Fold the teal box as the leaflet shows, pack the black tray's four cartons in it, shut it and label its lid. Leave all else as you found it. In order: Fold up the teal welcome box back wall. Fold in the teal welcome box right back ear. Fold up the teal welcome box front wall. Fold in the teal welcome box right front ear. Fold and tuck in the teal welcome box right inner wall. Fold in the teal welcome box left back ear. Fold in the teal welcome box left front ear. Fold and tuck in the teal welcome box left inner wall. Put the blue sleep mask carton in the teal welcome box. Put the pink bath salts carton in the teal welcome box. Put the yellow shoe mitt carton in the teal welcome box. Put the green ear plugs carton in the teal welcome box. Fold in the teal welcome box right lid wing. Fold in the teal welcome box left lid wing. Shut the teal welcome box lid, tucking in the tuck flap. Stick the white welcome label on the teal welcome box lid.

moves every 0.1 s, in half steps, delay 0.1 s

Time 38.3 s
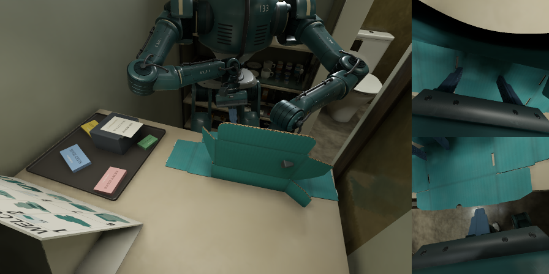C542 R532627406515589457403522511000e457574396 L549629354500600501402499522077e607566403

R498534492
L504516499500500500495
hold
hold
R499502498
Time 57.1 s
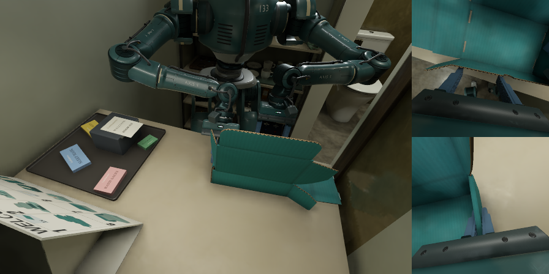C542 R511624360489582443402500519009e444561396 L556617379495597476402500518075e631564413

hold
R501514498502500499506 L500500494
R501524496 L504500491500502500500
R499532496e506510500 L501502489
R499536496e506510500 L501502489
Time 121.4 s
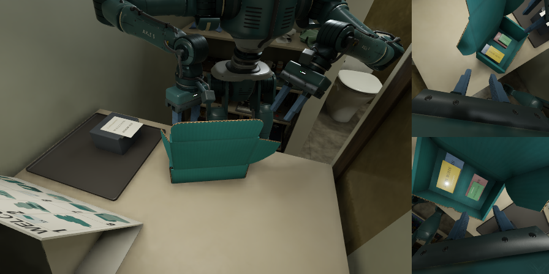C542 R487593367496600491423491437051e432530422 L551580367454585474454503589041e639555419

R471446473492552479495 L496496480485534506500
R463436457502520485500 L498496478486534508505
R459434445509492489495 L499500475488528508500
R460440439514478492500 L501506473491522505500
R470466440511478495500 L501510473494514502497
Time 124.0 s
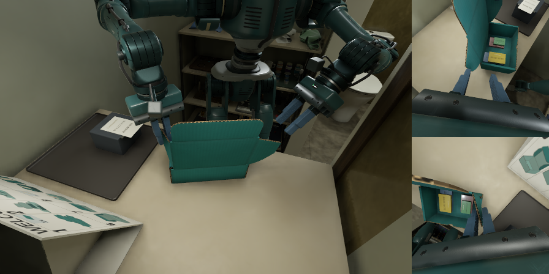C542 R476588346511599496413508452011e437530415 L551582356441578480486514598043e636557418

hold
R500502500
R500502500501500502500
R501502502499500502500
R499506511487500499500
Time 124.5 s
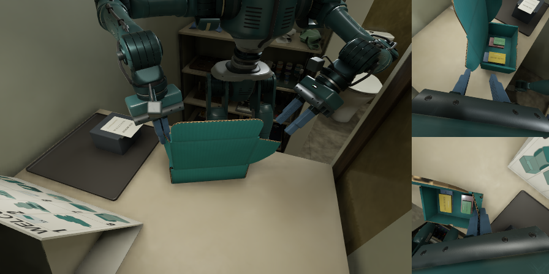C542 R476588346512599496413509452002e437530416 L551582356441578480486514598043e636557418

R495508520477498498500
R495510524470498498500
R496512524470500498500
R496514524470500498500
R498516523475500499500 L498504499500500500493
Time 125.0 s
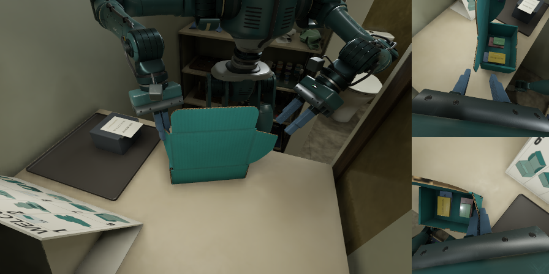C542 R476589351515595472413499452002e426533431 L551582357441578480486514598043e636557418

R498512515485498500500 L488518495
R500508506496498501500 L477532492500500500486
L472540489500498500500
L473538491501498502490
L481526493
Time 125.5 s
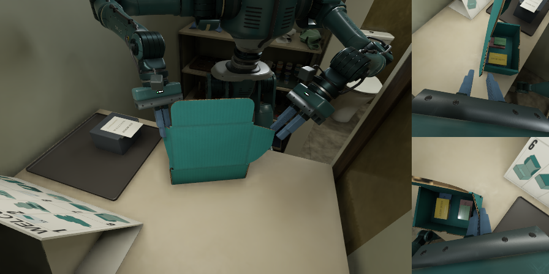C542 R475590354516591462413495452002e424533436 L546588355441578480486514598029e632560418

hold
L499504498
L500502500500500500491
hold
hold
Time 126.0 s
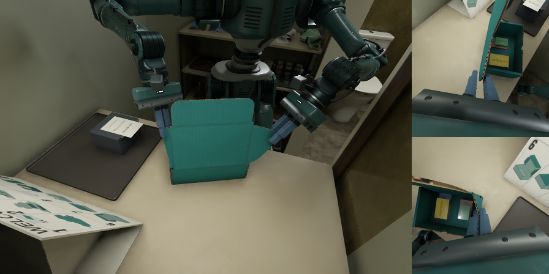C542 R475590354516591462413495452002e424533436 L544591354440578480485513598010e630561418

hold
L499500498500500500490
hold
L499502498
hold
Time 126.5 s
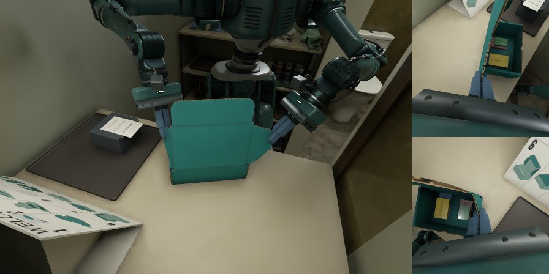C542 R475590354516591462413495452002e424533436 L544591354440578481485513598002e630561418

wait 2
R505504503502508501500 L496502509499476502500
R509504504502516499500 L493504519497452505500
R512506505502518499500 L491506526498444507500
R512504505502516499500 L491506526498444507500
R512504505502516499500 L488506522498446507500
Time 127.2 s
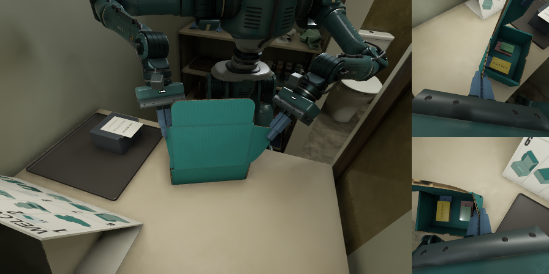C542 R477591355513591460407496462002e424533435 L543592358447575460453513587002e634566421

R512504505502516499500 L485506519498446507500
R512504505502516499500 L483508520498444507500
R512504505501518498500 L481508520498444507500
R514504504501518498500 L480508516498446509500e440526501
R514504504499516498500 L479508512498446509500e434520500
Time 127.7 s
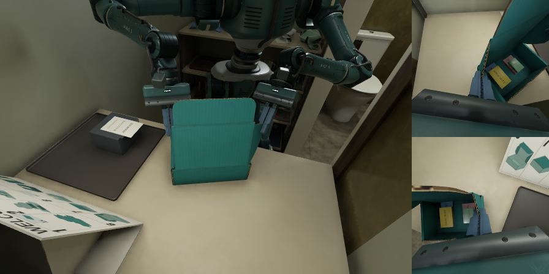C542 R479591356508590457402499479002e425533434 L539592364470570435414510551002e623574423

R514504504499516498500 L478508510498446509500
R513504502499516498500 L476508509498444509500
R514504504499516498500 L477508507498444509500
R514504504499516496500 L476508503496446509500
R514504504499516496500 L475508501496446509500
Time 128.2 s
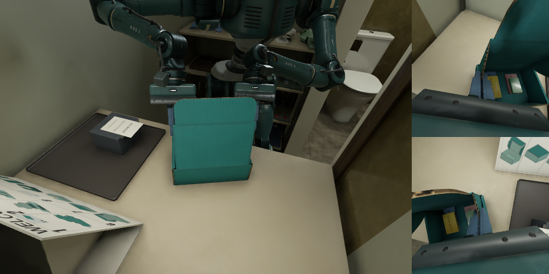C542 R481591356503589454400501494002e426534433 L533593366498566425400503506002e606578424

R512504505497514497500 L478510502495450510500e420492511
R508510512486508496500 L485516513485470504500
R503516524476502496500 L494522523475490499500
R500518529470496498500 L497526526472502496500
R499520525470492498500 L500528523471506494500
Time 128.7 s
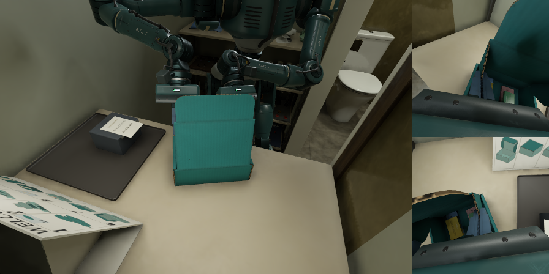C542 R483593359501582443400505505002e424535436 L529595369520555419404494472002e591579427

R498522521471490500500 L502528520473508491500
R497520520474486503500 L504528520474512489500
R496518516475482507500 L507526517475516486500
R495518512477482509500 L506524513481518485500e530504496
R498512507489488505500 L504516507489512491500e519498494
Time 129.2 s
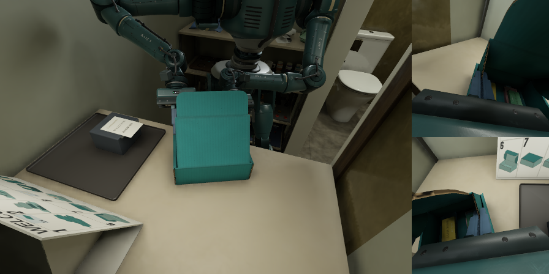C542 R481599365507563422400503493002e421535447 L530601374515529406402496483002e597584430

hold
hold
hold
R502502499502498501514
R502498501
R501490510
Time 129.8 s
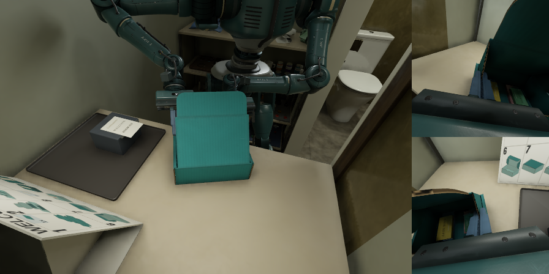C542 R481600366510558419401500488008e420535448 L531603374512523403401499488002e600584429

R494478523504500501510
R482462530514496506500
R473448531526492511510e491482563
R472450518533488513500e496494545
R474460503535486515500e499500513
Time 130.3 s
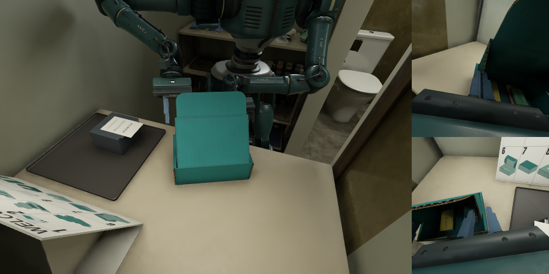C542 R477590372509569428401496484033e418532461 L531603374512523403401499488002e600584429

R472464496536486517500e501498483 L498504501e500498500
R474464495537484519508 Le500502500
R488456493540466522500
R505442488541444528507
R519440488539430528500
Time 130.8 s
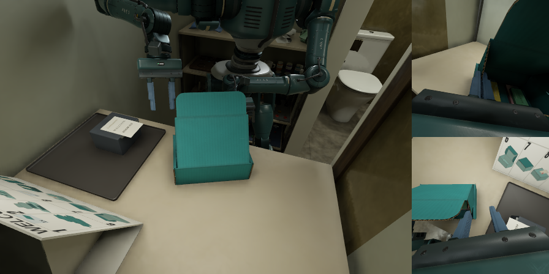C542 R472578371508590458410489459045e420532449 L531603375512523403401499488002e600584429

R530444489535424527506
R540450486530422525500
R551458481528420523503
R566484475522424519500
R585512471516430512500
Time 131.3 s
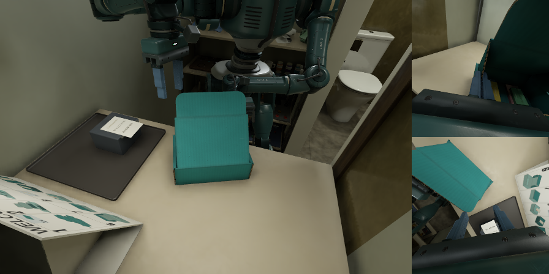C542 R482565367503600491464493407057e432530421 L531603375512523403401500488002e600584429

R596530470510436507500e567500421
R594534471507442504500e567498431
R563524480504462501500e547504455
R525512493500486500504e518502484
Re500498500
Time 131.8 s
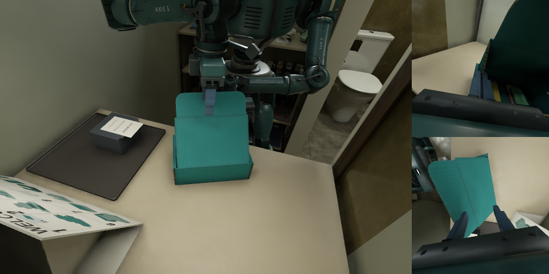C542 R503571361500600501512501401058e446531406 L531603375512523403401499488002e600584429

R498498501499500498497
hold
R499502498500502500500 L500504500502500499500
hold
hold
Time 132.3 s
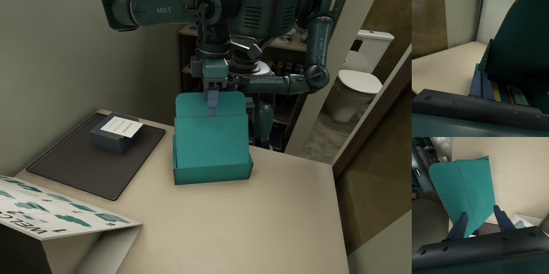C542 R503571361500600500512500401058e446531407 L531603375512523403401500488002e600584429

R496512516500498500500
R492524531
R492532536
R495536533
R496540528
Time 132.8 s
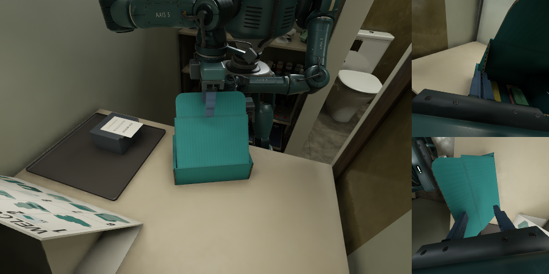C542 R502576367500600500513499401058e441533411 L531603375512523403401500488002e600584429

R496546524500500500504
R498550515
R500548506498500501506
R500544492494500500500
R501542483489500499491
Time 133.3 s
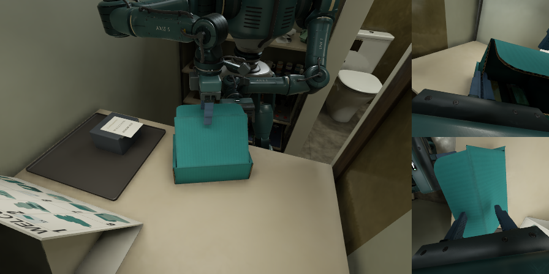C542 R502587370500600498512498401063e439537413 L530604375511523403401500488002e600584429

R502538477484500496500
R504532476482498497500
R503518480485500498500
hold
hold
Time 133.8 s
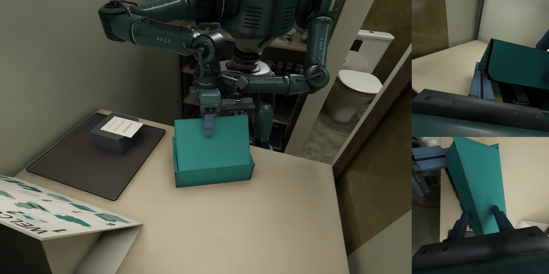C542 R502594366502599487513487402055e439539414 L531604374513525404401501487002e599584429

hold
hold
L497498503498502501515
L497498503498502501507
L499500502498502501500
R499502498500500500500
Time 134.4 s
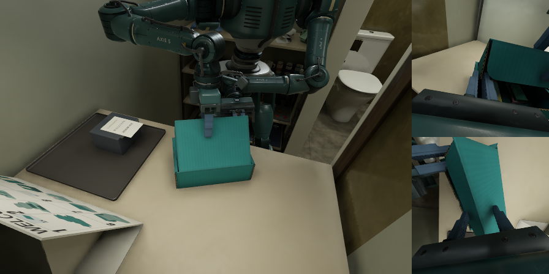C542 R502594366502599486512486402055e439539414 L530603375512525404401500487008e599584429

L499498511500500500504
L496492530500500500500
L498488544507504504497
L506488544521510508500
L518490528535518515490e557500496
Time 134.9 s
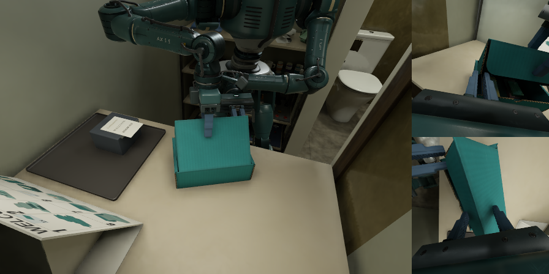C542 R502594366502599486512486402055e439539414 L530602381510526404401499489010e600585430

L529494506546524522500e581494493
L526500482549528527500
L514512461547532532500
L500520444542534538500
L493528431539536541500
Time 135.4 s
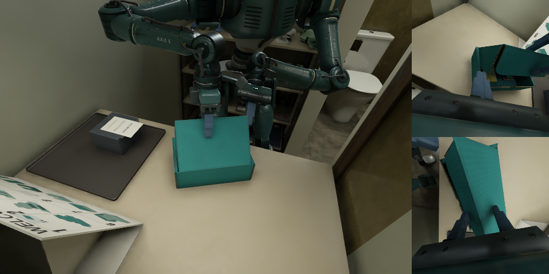C542 R502594366502599486512486402055e439539414 L535602379475563427404475511000e624583430

L494530441529528535500
L499530467514514521500
L499534488504504507500e508504506
L498536499
L500526500
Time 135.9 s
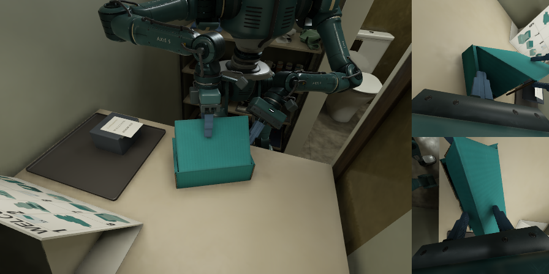C542 R502594366502599486512486402055e439539414 L534610369450567445414453520000e630583431

hold
L502522499
hold
hold
R499518502491496498503
R497536505482492497506
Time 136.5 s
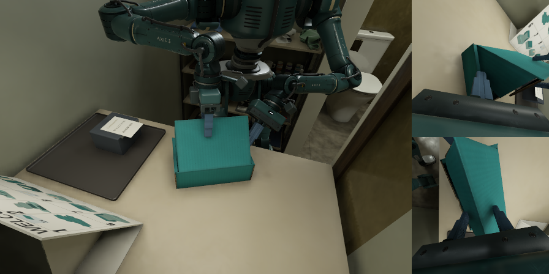C542 R502594366502599485513485402055e438539415 L534610369449565444415452521000e630583432

R496542509479494498500
R497542511478498496504
R498542513476500495500
R497538511476500495500
R498524509484500496500
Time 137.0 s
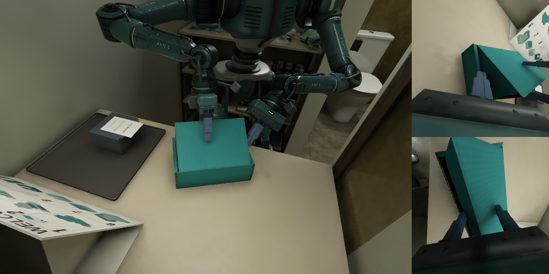C542 R502604369506593464515463408067e432543423 L534610369449565444415452521000e630583432

hold
hold
hold
R500508500511500503494
R500512500520500505490
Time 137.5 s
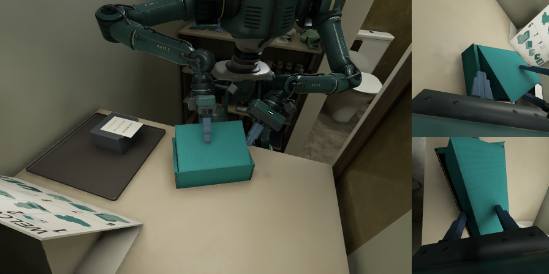C542 R501605370507591459515458410067e431543424 L534610369449565444415452521000e630583432

R498512501522500504500
R497512503524500504510
R496512507528500504500
R494512514535500507518e519494474
R493510521538500508500
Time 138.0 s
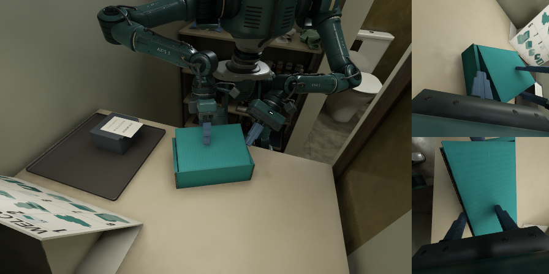C542 R501607371504597477516477404069e435543419 L534610369449565444415452521000e630583432

R495510520536500508506
R495516518537500506500
R496518514535500505500
R498514509522500504500
R499508504
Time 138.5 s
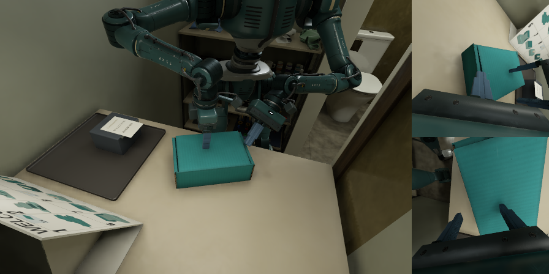C542 R500609375499600509516509402084e441543413 L534610369449565444415452521000e630583432

R499504502504500501500
hold
R497498503502502501500
R485466504501512504500 L504516499
R469436501498526507500 L504508499
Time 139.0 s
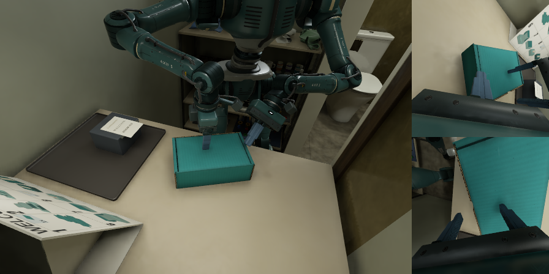C542 R500609376498599513514513402083e441543412 L534610369449565444415452521000e630583432

R443444504494550514500 L504502499
R419470509491572519500 L501494498
R407486510490582522500 L499486496
R405490511490584524503 L496482495502498501500
R408492512490582522500 L494482487510498505500
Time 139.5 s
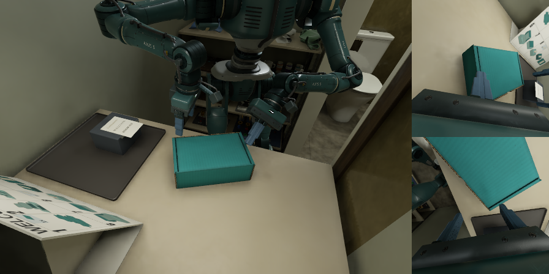C542 R483598378490599510463506407083e433539421 L534609368451567445414453520000e630582431

R410496511488582522492 L492482479517500510500
R413502510483582521500 L488484474522500512500
R417506509481582522488 L488488472525500514500
R420510511479580523500 L485488471525500516500
R422512510479580523495 L485488469527500515500
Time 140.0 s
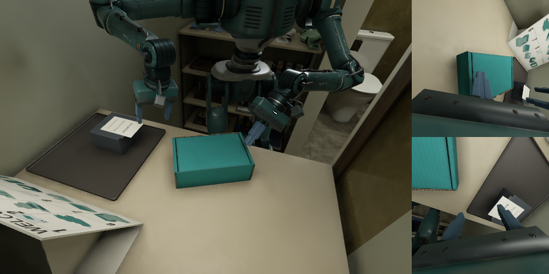C542 R457598381477597510407481469074e424536436 L531604362444571457419441509000e625577425

R424514509477580521500 L487486468527500515500
R429514508476574519500 L488488472525500516500
R456510506485546513500 L493492483515500510500
R486502502495516506500
hold
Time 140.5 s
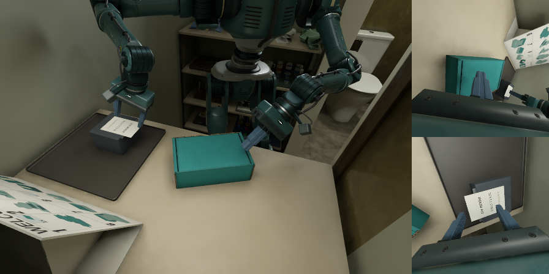C542 R441601383468594510410466528069e422535442 L528601356435571472427432496000e619574422

R502500499 L500502500
hold
hold
hold
R502502499
L498500501
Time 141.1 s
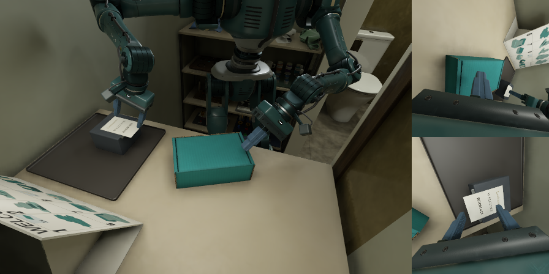C542 R441601383467594510411466529069e422536441 L528601356436571472427432496000e619574422

hold
hold
hold
R499518504
R500536506500502500500
R500544506
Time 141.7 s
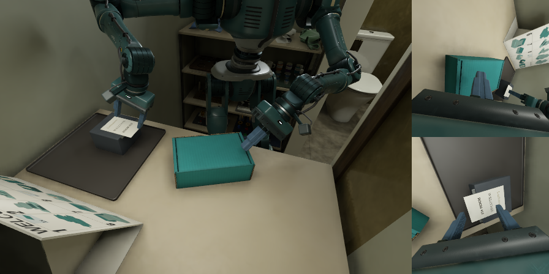C542 R441603383467594510411466529069e422536441 L528601356436571472427432496000e619574422

R499540504
R493526504
R485512506
R487496504
R492486502500500500484
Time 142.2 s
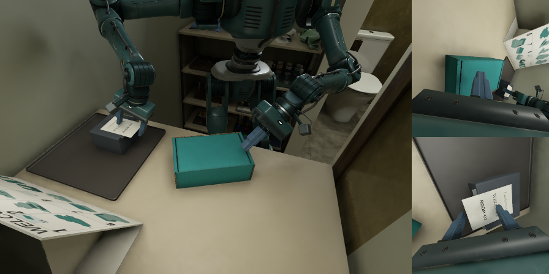C542 R439611385467594511411465530069e422537442 L528601356436571472427432496000e619574422

R500484500
R506486498500502500466
R504488499
R506492498500500500466
R502496499
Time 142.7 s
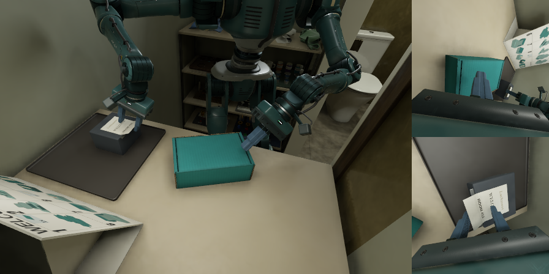C542 R439607385468594511411466530041e422536442 L528601356436571472427432496000e619574422

R498500501499500496468
R496502501493500475500
R495504504487500456500
R492504502490500465500
R500508500496500485500
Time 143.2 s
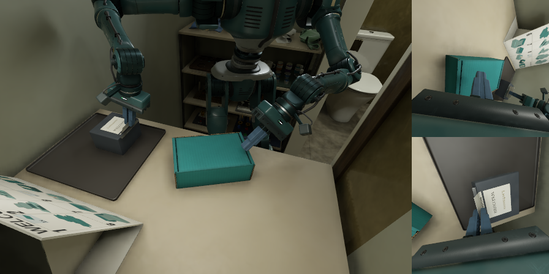C542 R439605385483598505407483532003e420533448 L528601356435571472427432496000e619574422

hold
hold
hold
R502496499
R495480504
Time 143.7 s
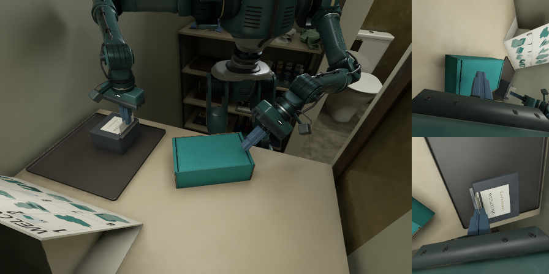C542 R438605385488599504406488532000e420532451 L528601356436571472427432496000e619574422

R489466505
R483460505
R479454506
R477450507
R477444507
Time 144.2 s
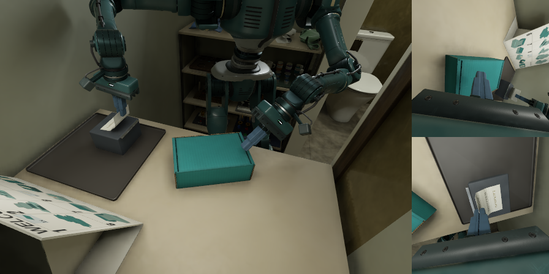C542 R434595386490599503406490532000e419530456 L528601356436571472427432496000e619574422

R475440507
R475440507
R477446507
R485466504
hold
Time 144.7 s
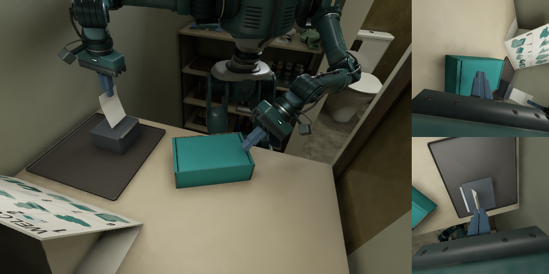C542 R428579389490599503406490532000e418529460 L528601356436571472427432496000e619574422

hold
hold
R538502487492472502500
R575504472483444505500
R590502466479432506500
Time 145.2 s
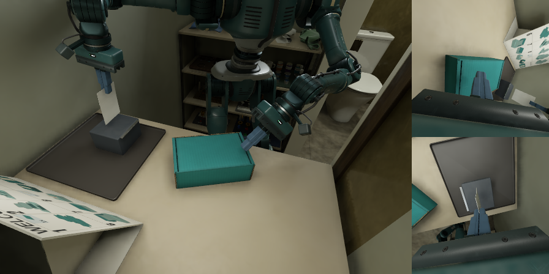C542 R433579387489599497402490518000e419529459 L528601356436571472427432496000e619574422

R589502468479432506500
R589502468479432506500
R591502468478432504500
R591504468479432506500
R593506467478434510500
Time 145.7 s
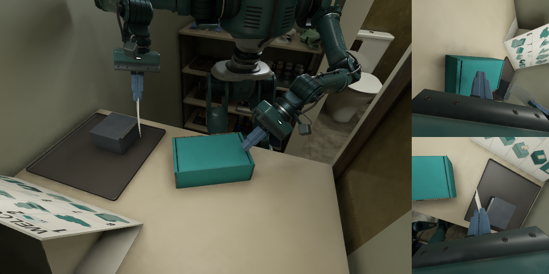C542 R455580378492596473408482464000e419530456 L528601356436571472427432496000e619574422

R593508469477436515500
R591512470476436517500
R591516468475438522500
R591518468474440526500
R591518470472442527500e524526437
